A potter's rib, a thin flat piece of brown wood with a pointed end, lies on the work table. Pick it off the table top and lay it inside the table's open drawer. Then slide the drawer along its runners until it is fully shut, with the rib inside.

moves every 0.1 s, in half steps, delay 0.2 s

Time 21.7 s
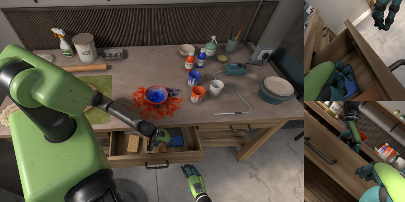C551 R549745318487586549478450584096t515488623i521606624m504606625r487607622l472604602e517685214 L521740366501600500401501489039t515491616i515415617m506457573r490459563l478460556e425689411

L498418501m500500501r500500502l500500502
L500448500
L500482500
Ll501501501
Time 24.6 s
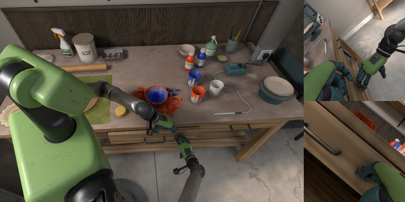C551 R545757370487586549478450584096t515488623i521606624m504607625r487605622l472604602e521699259 L521706366500600500401500490040t515491616i515415617m506457574r490460566l479461560e434680418

R497498531
R498498517r500508497
Rr500509497
hold
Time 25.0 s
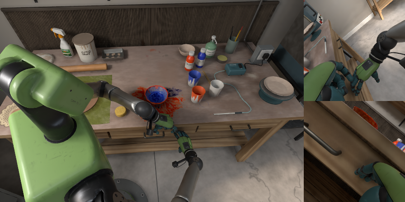C551 R544757376487587548478450584096t515488623i521606624m504607625r487605622l472604602e521699264 L521706366500600500401500490040t515491616i515415617m506457574r490460566l479461560e434680418

hold
R498498507
R498498510r499510497
R499498511e508494507
R499496511
R499496511r500510497
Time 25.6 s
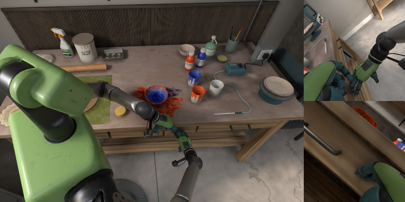C551 R544757376487587549478450584096t515488623i521606624m504607625r487606622l472604602e521699265 L521706366500600500401500490040t515491616i515415617m506457574r490460566l479461560e434680418

R499496514
R499496514r500510496
R497498513
R497498515
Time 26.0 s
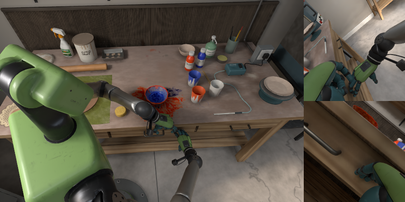C551 R545757378488586549479450584096t515488623i521606624m504607625r488605622l472604602e522698267 L521706366500600500401500490040t515491616i515415617m506457574r490460566l479461560e434680418

R497498515m500501501r499513496
R497500518r498514496
R496500521r498515495
R495500522m499504500r497517495
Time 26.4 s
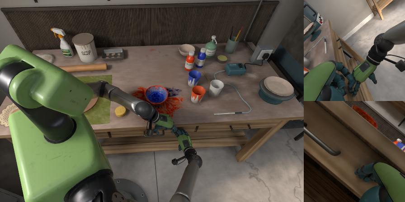C551 R545757379488586549479449583096t515488623i521606624m505603626r489602622l472604602e522698267 L521706366500600500401500490040t515491616i515415617m506457574r490460566l479461560e434680418

R498502501498500501500m498506499r496518494
Rm498507499r496520494
R499498506r496518493
R499496508497498500500m500501500
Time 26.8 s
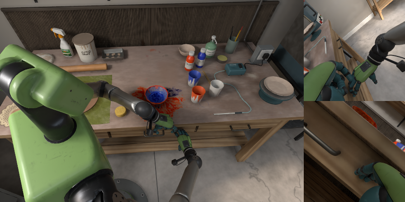C551 R545757378488586550479448583096t515488623i521606624m504607626r488605622l472604602e521699267 L521706366500600500401500489040t515491616i515415617m506457574r490460566l479461560e434680418

Rr496516494
hold
R497496500m500500499r496517494
R499496480
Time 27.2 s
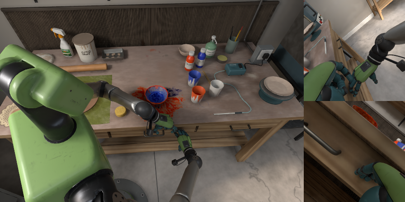C551 R545757378488586549479449584096t515488623i521606624m503607626r488606622l472604602e521699267 L521706366500600500401500490040t515491616i515415617m506457574r490460566l479461560e434680418

R503496456m501499500
R506498434r499507496
R505500424r502492503 L500500500
R504500432r503487505
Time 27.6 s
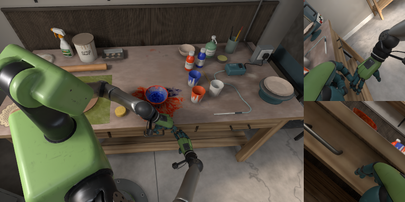C551 R545757369488586549478450584096t515488623i521606624m504607625r484622616l472604602e521699258 L521706366500600500401500490040t515491616i515415617m506457574r490460566l479461560e434680418

R502502455r503487505
R501502479
hold
R500500500
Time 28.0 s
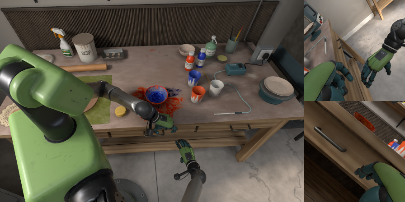C551 R546757359488586549478449584096t515488623i521606624m504606625r487608621l472604602e520699249 L521706366500600500401500490040t515491616i515415617m506457574r490460566l479461560e434680418

hold
hold
hold
hold
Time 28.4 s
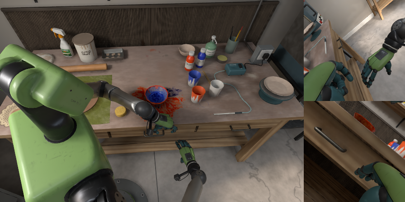C551 R546757359487586549478450584096t515488623i521606624m504606625r488607622l472604602e520699249 L521706366500600500401500490040t515491616i515415617m506457574r490460566l479461560e434680418

hold
hold
hold
hold
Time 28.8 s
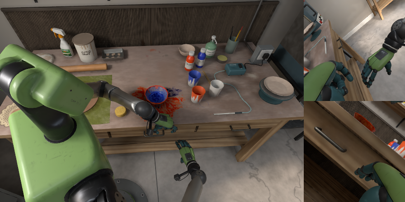C551 R546757359487586549478450584096t515488623i521606624m504606625r488607622l472604602e520699249 L521706366500600500401500490040t515491616i515415617m506457574r490460566l479461560e434680418

done
